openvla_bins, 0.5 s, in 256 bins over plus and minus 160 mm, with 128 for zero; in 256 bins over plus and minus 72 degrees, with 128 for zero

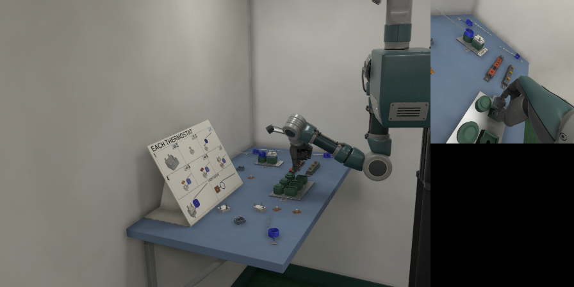R 330 93 1731, 2 96 29, 45 -26 85, 11, tips 15 29 124, 15 63 126, 6 46 63, -10 42 56, -22 42 51. Base. Camera 642, -5 -96 -27

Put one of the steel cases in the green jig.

128 130 129 128 129 129 0 128 128 128 128 128 128 128 128 128 128 128 128 128 128 128 128 128 128
